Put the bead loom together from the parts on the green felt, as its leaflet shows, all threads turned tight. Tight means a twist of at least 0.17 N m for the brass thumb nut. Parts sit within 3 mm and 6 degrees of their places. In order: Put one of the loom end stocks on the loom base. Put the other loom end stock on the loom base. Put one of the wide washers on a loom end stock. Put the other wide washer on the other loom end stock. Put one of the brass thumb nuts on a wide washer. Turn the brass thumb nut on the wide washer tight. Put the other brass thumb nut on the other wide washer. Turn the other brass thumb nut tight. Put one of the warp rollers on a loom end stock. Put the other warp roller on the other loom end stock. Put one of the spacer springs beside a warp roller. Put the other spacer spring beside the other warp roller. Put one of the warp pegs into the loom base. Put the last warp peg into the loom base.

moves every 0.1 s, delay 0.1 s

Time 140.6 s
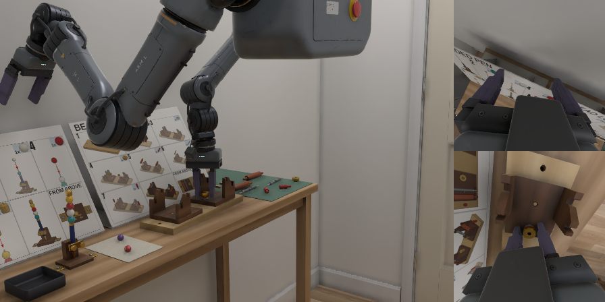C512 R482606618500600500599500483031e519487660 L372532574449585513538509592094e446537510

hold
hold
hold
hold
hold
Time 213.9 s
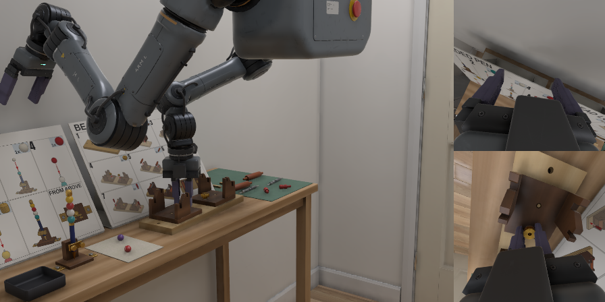C512 R468607597500600500402500517023e517513645 L372532575449585513538509592094e446537510

R500500500500548500500
R500500500500529500500
R500500500500510500500
hold
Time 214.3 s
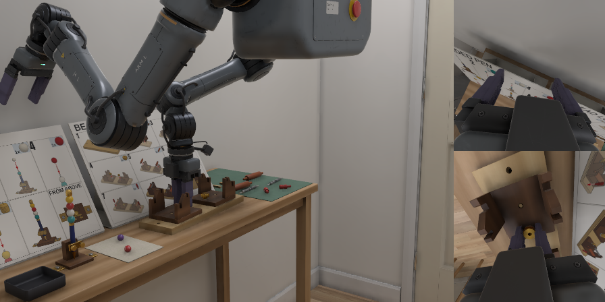C512 R468607597500600500424500565023e518514644 L372532575449585513538509592094e446537510

hold
R500500500500518500500e496494501
R500500500500535500500
R500500500500540500500e500501500
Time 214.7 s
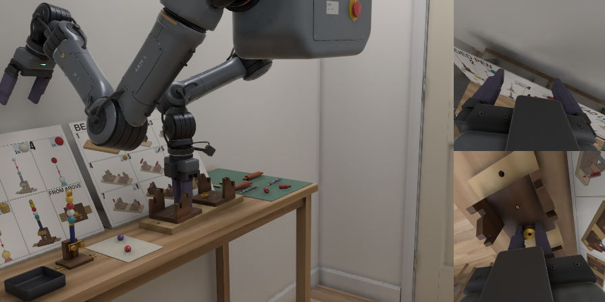C512 R468607597500600500438500578023e518513644 L372532575449585513538509592094e446537510

R501500500500537500500e498497501
R500500500500523500500
hold
hold
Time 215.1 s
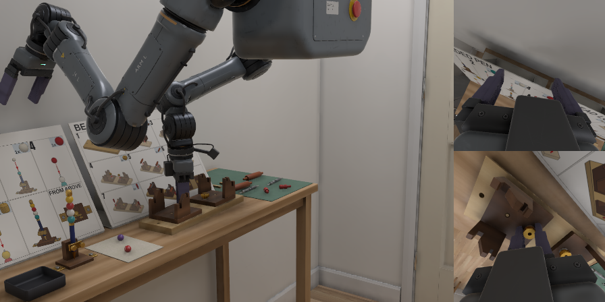C512 R468607597500600500476500597023e517513645 L372532575449585513538509592094e446537510

hold
R500500500500501500510
R500500500500501500508
hold
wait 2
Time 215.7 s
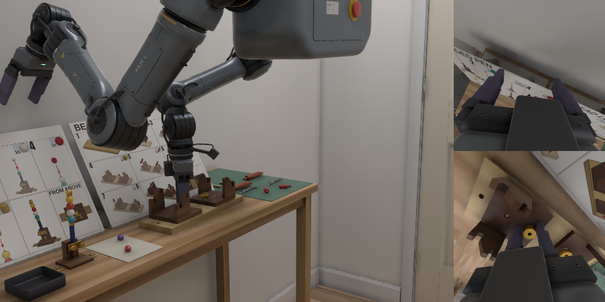C512 R468607597500600500477500597033e517513645 L372532575449585513538509592094e446537510

hold
hold
hold
R501486501500499500500e495485507
R503472505500498500497e491469515
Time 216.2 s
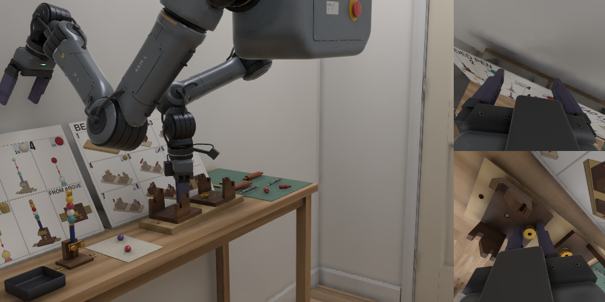C512 R468607597500600500477500597031e518513645 L372532575449585513538509592094e446537510

R509467519500496500500e497459524
R517470531500493499500e508457531
R523479540500490499500e520462534
R526488544499489500500e531474533
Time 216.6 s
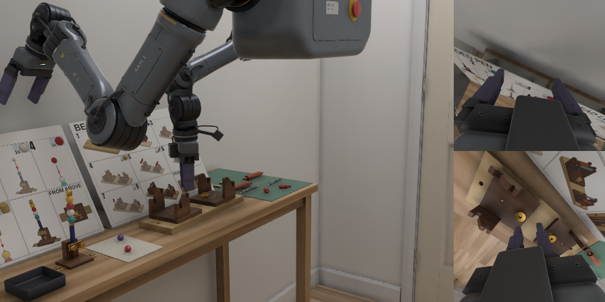C512 R472594604500600501471499596028e517497654 L372532575449585513538509592094e446537510

R527494546499489500500
R527498547500488499500
R526499547500488500500
R526500547500488500500
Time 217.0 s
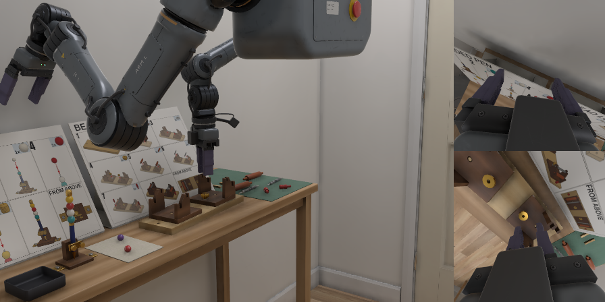C512 R484591625500600500454500589028e533488668 L372532575449585513538509592094e446538510

R527501548500488500500
R526502547500488500500
R527503547500488500500
R526506546500489500500
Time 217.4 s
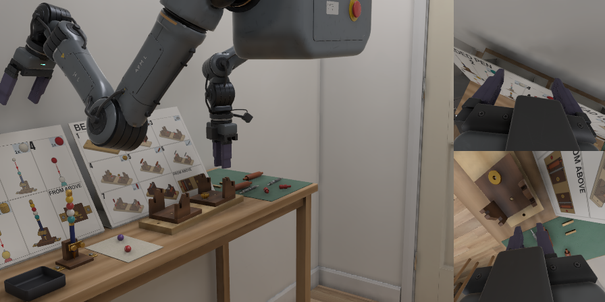C512 R496591645500600500439500579028e552484675 L372532575449585513538509592094e446538510

R524514543500489500500
R521520537501490500500
R514524524501494500500
R506524511500497500500
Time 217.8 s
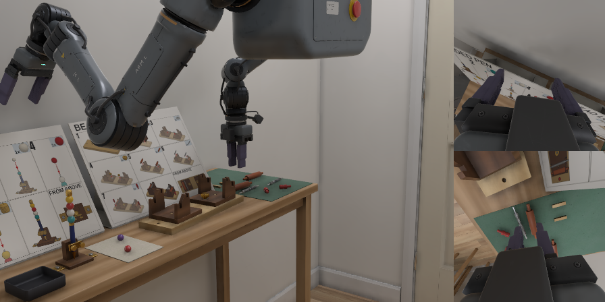C512 R507597664500600500427500568028e565483677 L372532575449585513538509592094e446538510

R501515503
hold
hold
hold
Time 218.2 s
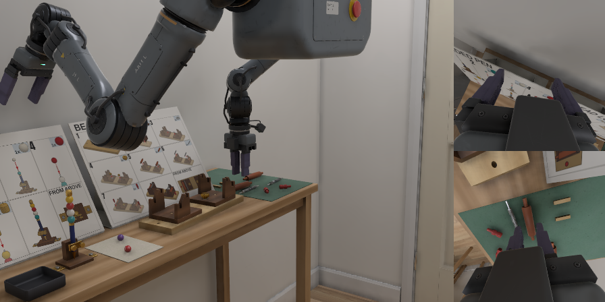C512 R508603667500600500425500566028e564486676 L372532575449585513538509592094e446537510

hold
hold
R500508500e494502499
R500516500e491506498
R499519499
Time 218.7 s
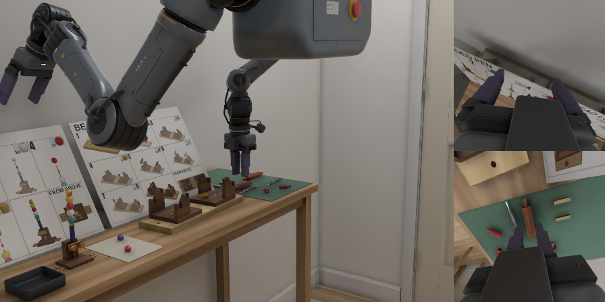C512 R508606667500600500425500566028e562487676 L372532575449585513538509592094e446537510

R500518499
R500516500
R500513500
R500507500
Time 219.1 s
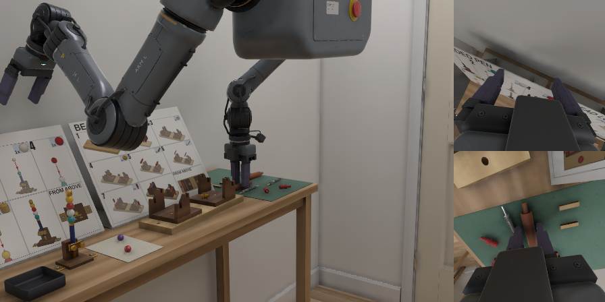C512 R508613667500600500425500566028e560491675 L372532574449585513538509592094e446537510

hold
hold
R500500500501500500472
hold
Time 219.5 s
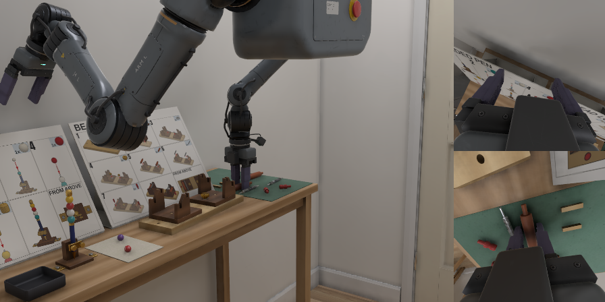C512 R508615667500600500425500566028e560492675 L372532575449585513538509592094e446537510

R500500500500500500500
hold
hold
hold
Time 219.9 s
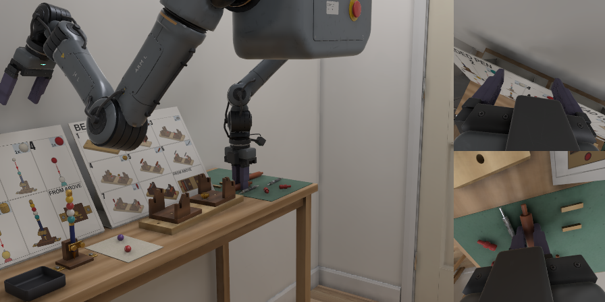C512 R508615667500600500425500566019e560492675 L372532575449585513538509592094e446537510

hold
hold
R499488498500502500500
R497476496500505500500
R496475492500510500500
